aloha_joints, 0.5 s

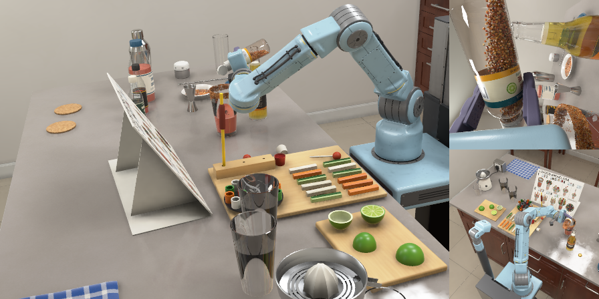R joints -34 39 -38 96 -106 116 -21, 534 -100 207, -25 -96 12, -31 -4 -95, 48. Torso joints 456. Base. Camera 930 1490 714, -18 -89 -43, -97 23 -8
[-0.600, 0.672, -0.666, 1.679, -1.852, 2.023, -0.359, 0.67, 0.456, 0.000, 0.000, 0.000]

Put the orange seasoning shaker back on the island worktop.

[-0.538, 0.614, -0.555, 1.708, -1.776, 2.013, 0.023, 0.53, 0.455, 0.000, 0.000, 0.000]
